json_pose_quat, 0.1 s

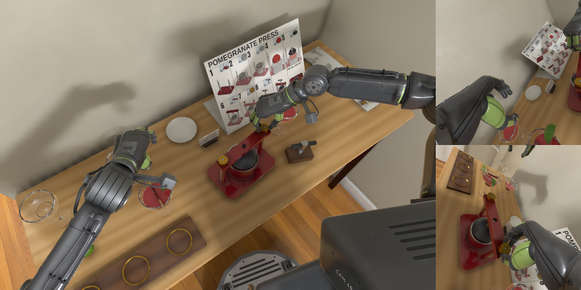R 508 -97 193, 2 0 -100, 34 94 1, 21, tips 16 29 124, 24 66 126, 6 65 125, -10 40 58, -21 41 53. L 470 260 308, 30 -10 -95, -89 32 -31, 44, tips 15 -18 124, 24 -77 125, 7 -76 125, -10 -41 66, -21 -40 59. Base. Camera 96 190 915, 48 -15 -87, -33 -94 -2
{"right": {"position": [0.508, -0.097, 0.193], "rotation": [0.009, 0.172, 0.985, 0.002], "gripper": 0.021, "thumb": [0.016, 0.029, 0.124], "index": [0.024, 0.066, 0.126], "middle": [0.006, 0.065, 0.125], "ring": [-0.010, 0.040, 0.058], "little": [-0.021, 0.041, 0.053]}, "left": {"position": [0.470, 0.260, 0.308], "rotation": [0.093, -0.569, 0.806, -0.129], "gripper": 0.044, "thumb": [0.015, -0.018, 0.124], "index": [0.024, -0.077, 0.125], "middle": [0.007, -0.076, 0.125], "ring": [-0.010, -0.041, 0.066], "little": [-0.021, -0.040, 0.059]}, "base": [0.000, 0.000, 0.000]}

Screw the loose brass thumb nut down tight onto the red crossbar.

{"right": {"position": [0.510, -0.096, 0.197], "rotation": [0.010, 0.320, 0.947, 0.004], "gripper": 0.007, "thumb": [0.017, 0.048, 0.118], "index": [0.022, 0.056, 0.123], "middle": [0.006, 0.055, 0.121], "ring": [-0.010, 0.041, 0.057], "little": [-0.021, 0.041, 0.052]}, "left": {"position": [0.470, 0.261, 0.307], "middle": [0.007, -0.077, 0.125], "ring": [-0.010, -0.040, 0.066], "little": [-0.021, -0.040, 0.060]}}
